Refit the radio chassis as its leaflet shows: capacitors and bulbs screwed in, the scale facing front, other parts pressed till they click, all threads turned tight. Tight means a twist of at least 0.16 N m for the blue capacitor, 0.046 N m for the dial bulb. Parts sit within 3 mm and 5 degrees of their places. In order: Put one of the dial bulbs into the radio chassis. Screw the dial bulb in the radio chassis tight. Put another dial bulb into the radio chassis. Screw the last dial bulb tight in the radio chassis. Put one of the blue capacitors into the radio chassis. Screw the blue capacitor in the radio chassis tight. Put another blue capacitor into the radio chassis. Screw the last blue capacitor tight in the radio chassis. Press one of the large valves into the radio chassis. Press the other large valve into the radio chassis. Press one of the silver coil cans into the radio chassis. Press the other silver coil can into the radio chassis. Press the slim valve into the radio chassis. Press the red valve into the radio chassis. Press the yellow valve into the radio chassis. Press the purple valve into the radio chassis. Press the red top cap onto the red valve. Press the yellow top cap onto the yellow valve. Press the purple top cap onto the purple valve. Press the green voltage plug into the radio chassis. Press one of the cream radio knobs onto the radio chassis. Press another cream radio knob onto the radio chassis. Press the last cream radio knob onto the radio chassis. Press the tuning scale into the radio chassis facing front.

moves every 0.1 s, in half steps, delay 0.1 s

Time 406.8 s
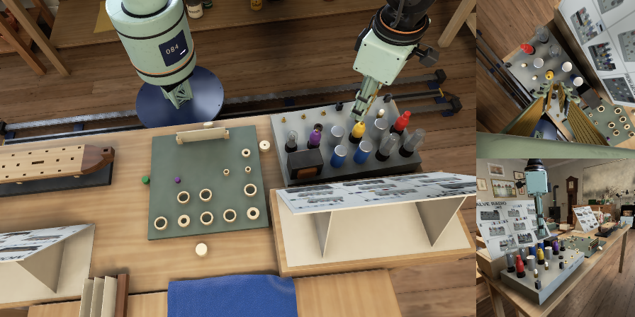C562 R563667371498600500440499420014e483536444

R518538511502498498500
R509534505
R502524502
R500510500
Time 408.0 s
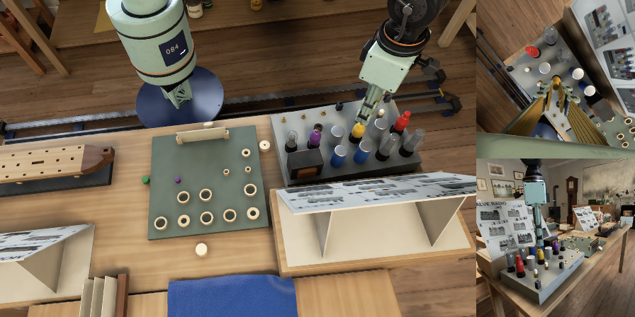C562 R567676374500600500442500419014e488540444

R499508496
R500510498
R500510500
R500510500
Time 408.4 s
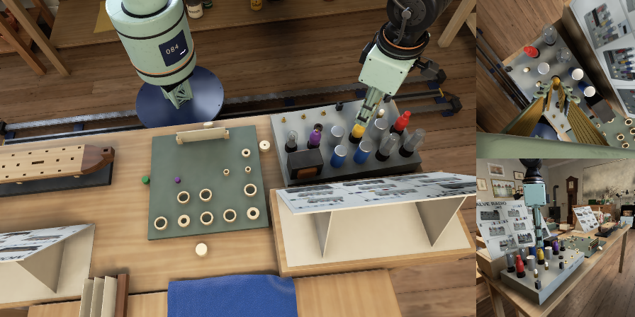C562 R567678373500600500442500419014e488541443

R500506500
hold
hold
hold
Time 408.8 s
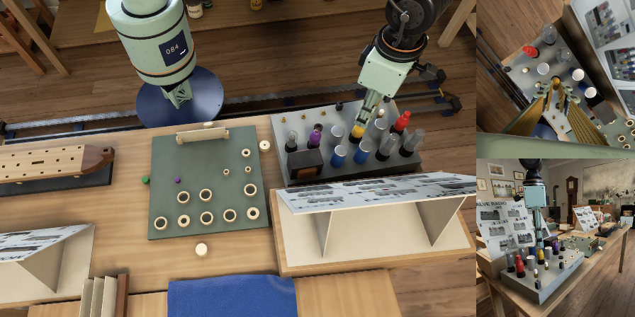C562 R567679373500600500442500419014e488541443

R500506500
R500510500
R500512500
R500510500
R500512500
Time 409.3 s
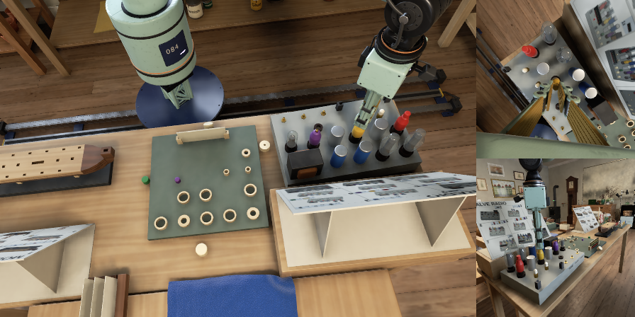C562 R567680373500600500442500419014e489541442

R500514500
hold
hold
hold
R500510500
R500504500
R500500500
R500498500
R500496500
hold
hold
R500500500
hold
hold
hold
R500500500500500500511
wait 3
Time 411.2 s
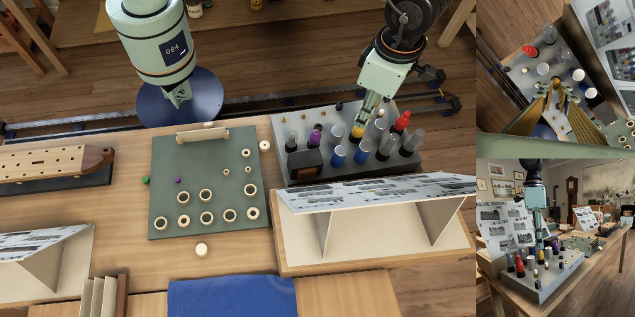C562 R567680373500600500442500419020e489541442

hold
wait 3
R500488500
R498474500
R491454497
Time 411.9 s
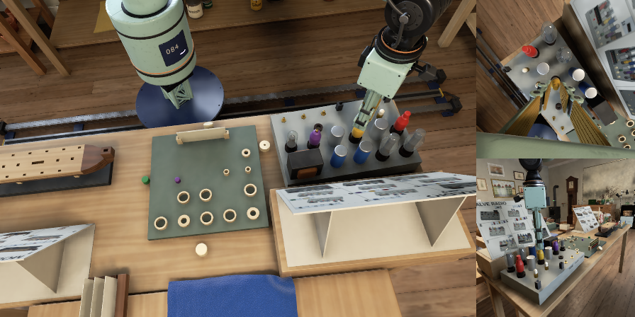C562 R567679373500600500442500419026e488541443

R482442489500502500503
R453440473500506500500
R422448458500510500500
R398462447500514500500
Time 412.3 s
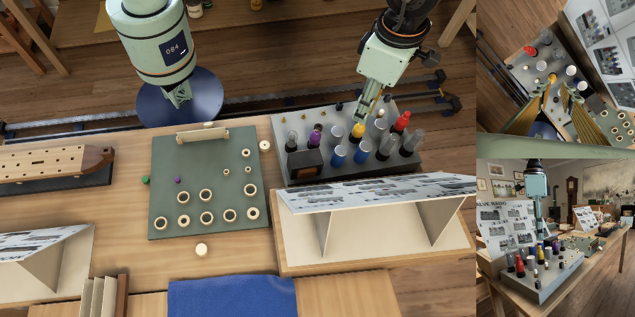C562 R562668371500600499440499420029e483535444

R388472447502514500500
R385482450502514502500
R379488452501516504500
R378494457501516504500
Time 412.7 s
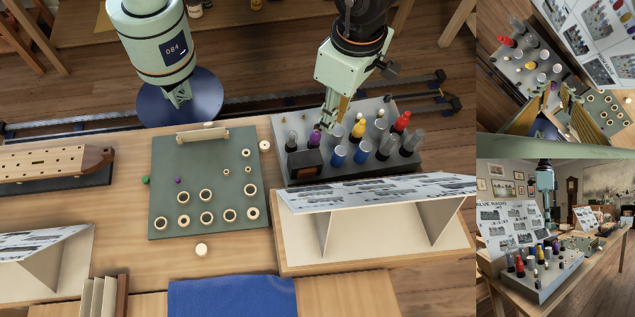C562 R539661359501600500432501427029e468527441

R378502461500516502500
R377506465498516502500
R374508470499514504500
R374512473501514504500
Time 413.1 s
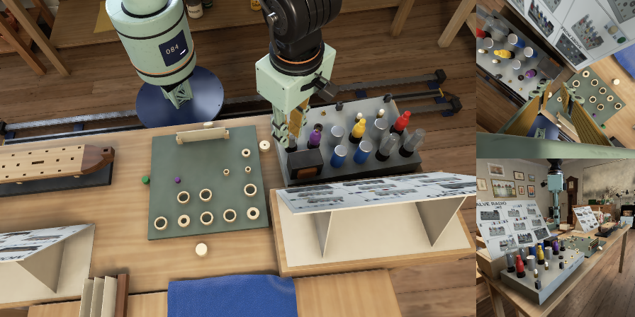C562 R512661351502600500423501436029e453521438

R373518478501516504500
R374524484501516504500
R375528490499516504500
R375536494499516504500
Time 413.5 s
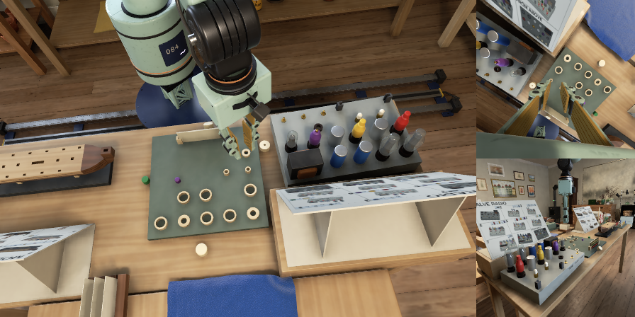C562 R484665346502600500417501445029e439517435

R378542497501516504500
R383550500501516504500
R388558506499516504500
R400568508499514504500
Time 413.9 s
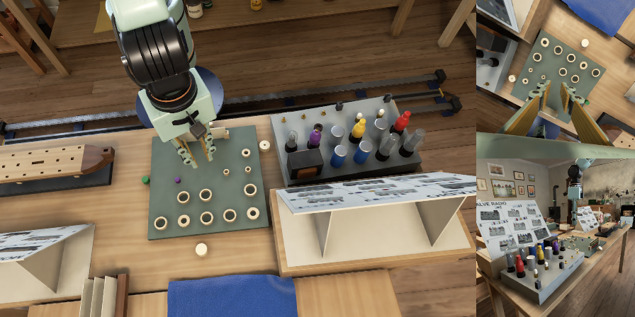C562 R457674345502600500410502456029e426516432

R416576509501510504500
R440576507501508504500
R460572506499506504500
R480562503
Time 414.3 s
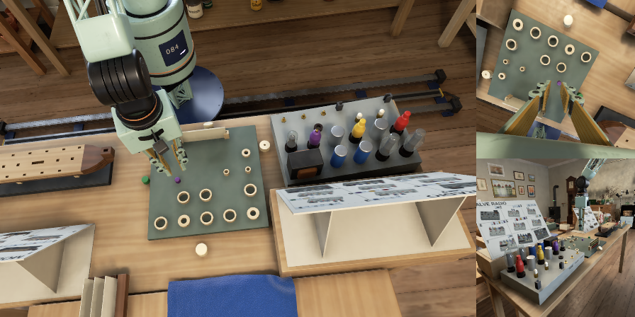C562 R440688347502600500407502463029e419519425

R490554502
R498538500
R500524502
R502510500
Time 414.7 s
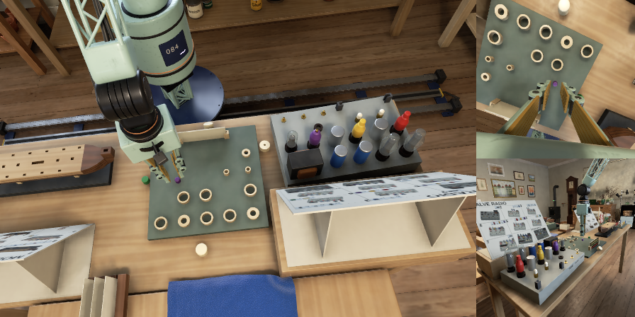C562 R436702347500600500406500465029e419525419

R500502500
hold
hold
hold
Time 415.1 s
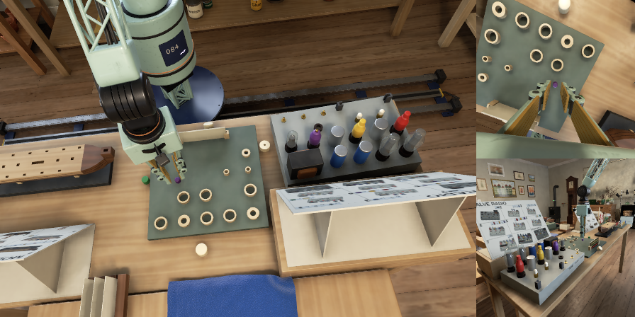C562 R436703347500600500406500465029e420525418

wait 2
R500506500
R500516502
R500528502
R500536502
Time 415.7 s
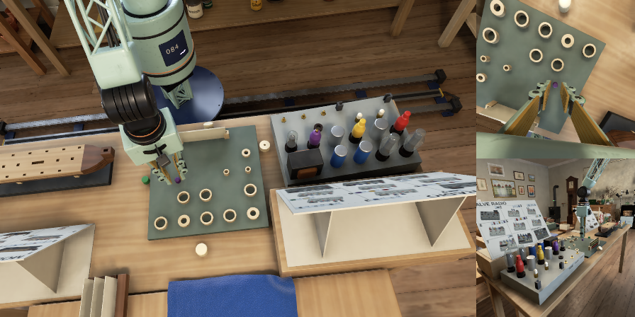C562 R436705348500600500406500465029e420526418

R500532502
R500520502
hold
R500504500
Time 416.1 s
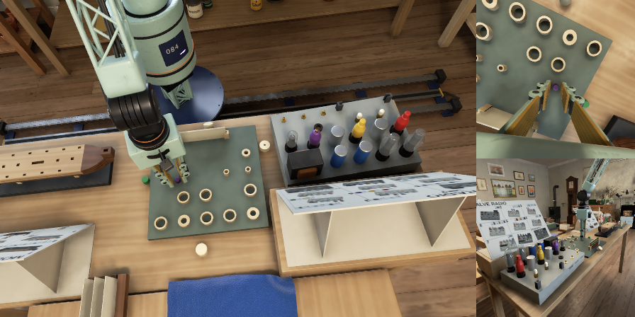C562 R436711348500600500406500465029e421529414

hold
R500500500500500500471
hold
hold
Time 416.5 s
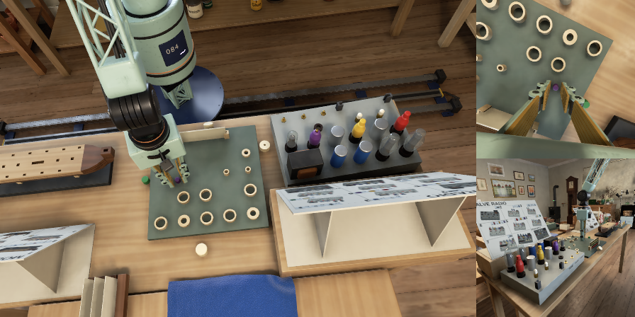C562 R436711348500600500406500465029e421530414

hold
hold
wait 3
R500490500
R502478500
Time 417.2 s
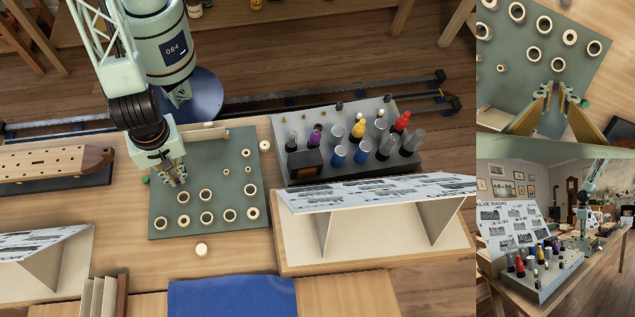C562 R436711348500600500406500465014e421530414

R508456499
R520440499500496500500
R544426499502492500500
R568422497502488500500
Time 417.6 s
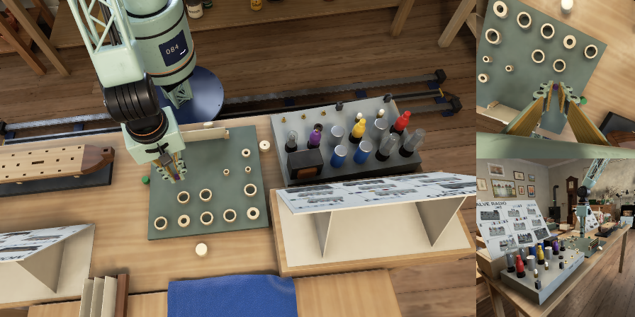C562 R438702348500600499407500463014e421525419

R591422498502484502500
R604428502502484500500
R612438504502482500500
R615444508502480498500
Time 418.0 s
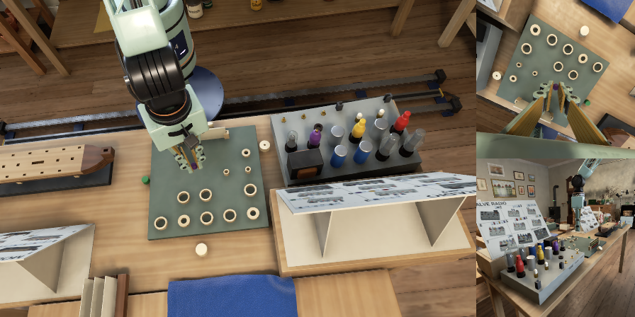C562 R456685348499600499411499454014e429519429

R618448514502480498500
R618452518500480498500
R621460521499480496500
R621464525501480496500
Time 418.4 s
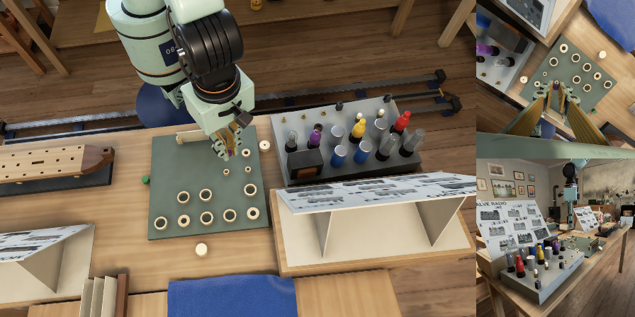C562 R481674350498600499419498441014e440518435

R622468531502480498500
R621474535502480498500
R620484540501480496500
R614492541501482496500
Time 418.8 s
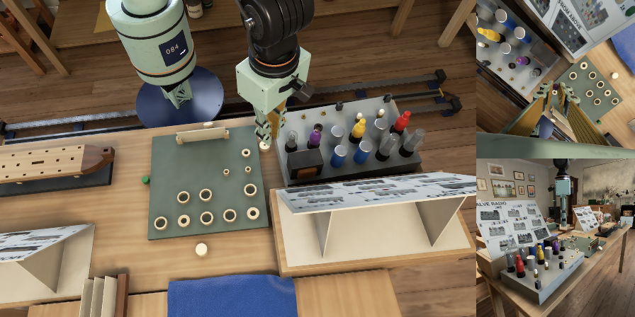C562 R504667356498600499428498431014e452519440

R599502539501484496500
R583512535501486496500
R563522528501490496500
R548530523502492498500
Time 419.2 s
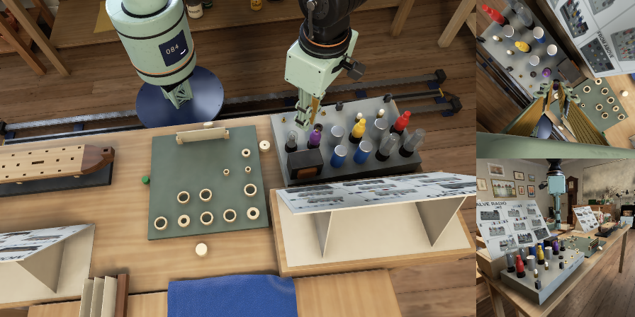C562 R529666365499600500438499422014e464523444

R531538515502494498500
R518538509
R507530503
R500522500
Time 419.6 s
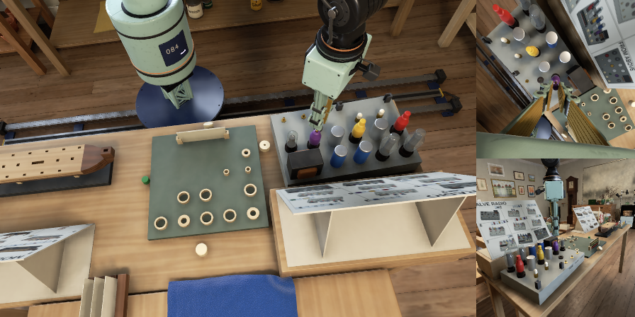C562 R537673369499600500441500419014e470527443

hold
R500504500
hold
hold
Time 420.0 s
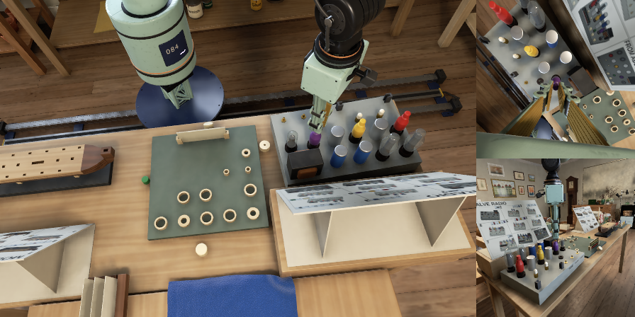C562 R537676369500600500441500419014e470528442

hold
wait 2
R500502498
R500506498
R500508498
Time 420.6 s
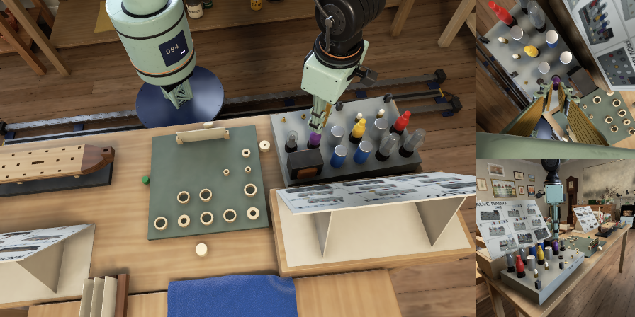C562 R537677369500600500441500419014e470528442

R500508500
R500508500
R500510500
R500508500
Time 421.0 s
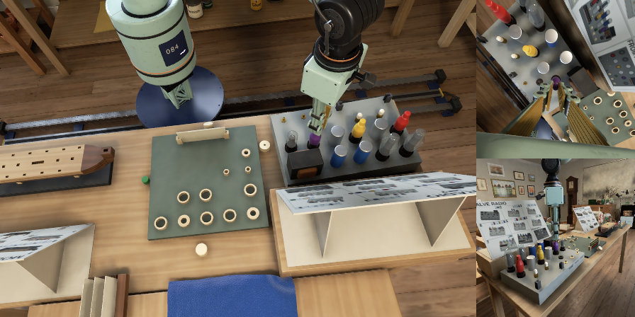C562 R537679369500600500441500419014e471529441

hold
hold
hold
R500504500
R500510500
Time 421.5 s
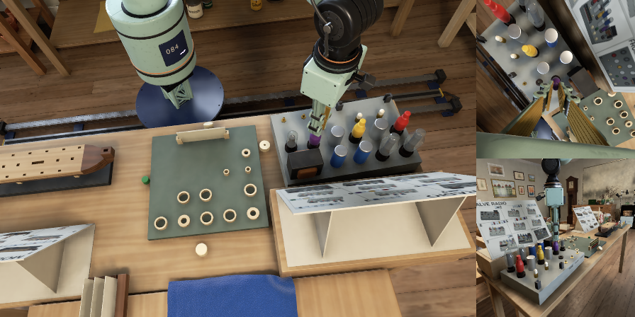C562 R537679369500600500441500419014e471529441

R500512500
R500510500
R500510500
R500512500500500500500
hold
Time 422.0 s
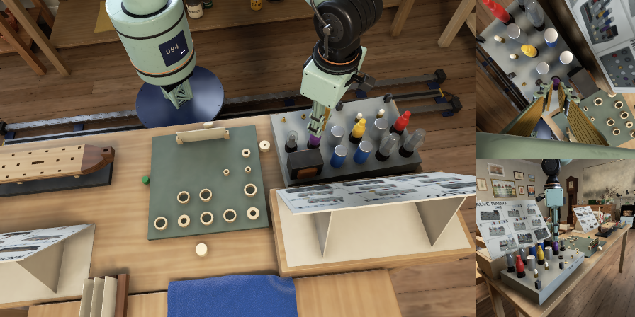C562 R537680368500600500441500419014e471529441

hold
hold
R500508500
R500504500
R500500500
R500496500
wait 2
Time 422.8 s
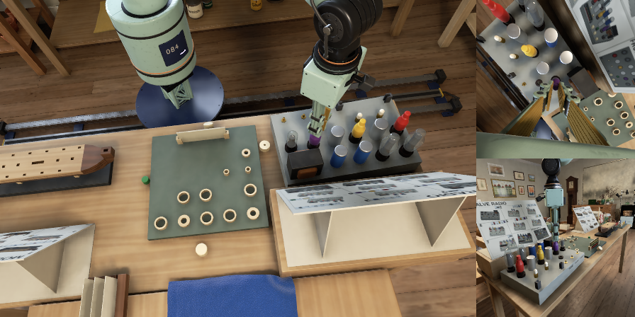C562 R537680368500600500441500419014e471529441

hold
R500500500
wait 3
R500500500500500500511
hold
hold
